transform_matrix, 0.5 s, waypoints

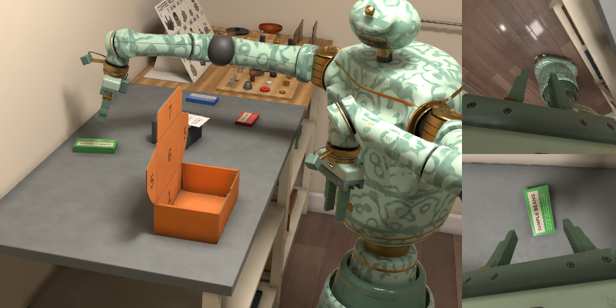R 658 -492 975, 23 -11 -97, -40 -92 1, 77. L 383 263 1011, 1 0 -100, -1 -100 0, 34. Base. Camera 1220 1412 1781, -41 -81 -42, -90 43 5
right matrix: 0.889 -0.399 0.226 0.658 -0.383 -0.917 -0.113 -0.492 0.252 0.014 -0.968 0.975; gripper: 0.077
left matrix: 1.000 -0.011 0.010 0.383 -0.011 -1.000 0.001 0.263 0.010 -0.001 -1.000 1.011; gripper: 0.034
base: 0.000 0.000 0.000

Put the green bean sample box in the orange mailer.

right matrix: 0.870 -0.423 0.254 0.675 -0.401 -0.906 -0.135 -0.505 0.287 0.015 -0.958 0.934
left matrix: 1.000 -0.011 0.009 0.382 -0.011 -1.000 0.001 0.263 0.009 -0.001 -1.000 1.011
